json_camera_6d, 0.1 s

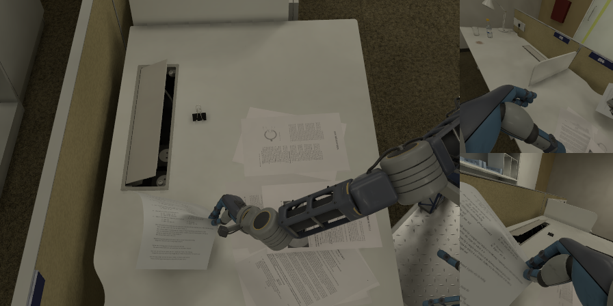R -37 159 1450, -55 48 69, -13 -86 49, 0, tips 12 31 105, 19 40 105, 5 42 105, -9 36 47. L 391 241 1134, -66 -7 75, 32 -92 21, 81, tips 13 10 103, 18 -89 104, 3 -89 105, -11 -90 102. Camera 2193, -5 -58 -81
{"right": {"position": [-0.037, 0.159, 1.450], "rotation": [-0.825, -0.181, -0.535, -0.130, -0.861, 0.492], "gripper": 0.000, "thumb": [0.012, 0.031, 0.105], "index": [0.019, 0.040, 0.105], "middle": [0.005, 0.042, 0.105], "ring": [-0.009, 0.036, 0.047]}, "left": {"position": [0.391, 0.241, 1.134], "rotation": [-0.675, -0.378, -0.634, 0.323, -0.924, 0.206], "gripper": 0.081, "thumb": [0.013, 0.010, 0.103], "index": [0.018, -0.089, 0.104], "middle": [0.003, -0.089, 0.105], "ring": [-0.011, -0.090, 0.102]}}

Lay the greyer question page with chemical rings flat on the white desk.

{"right": {"position": [-0.063, 0.194, 1.444], "rotation": [-0.837, -0.245, -0.490, -0.036, -0.868, 0.494], "gripper": 0.000, "thumb": [0.013, 0.045, 0.101], "index": [0.018, 0.035, 0.103], "middle": [0.004, 0.037, 0.103], "ring": [-0.009, 0.036, 0.047]}, "left": {"position": [0.391, 0.241, 1.134], "rotation": [-0.674, -0.379, -0.634, 0.325, -0.923, 0.207], "gripper": 0.081, "thumb": [0.013, 0.010, 0.103], "index": [0.018, -0.089, 0.104], "middle": [0.003, -0.089, 0.105], "ring": [-0.011, -0.090, 0.102]}}
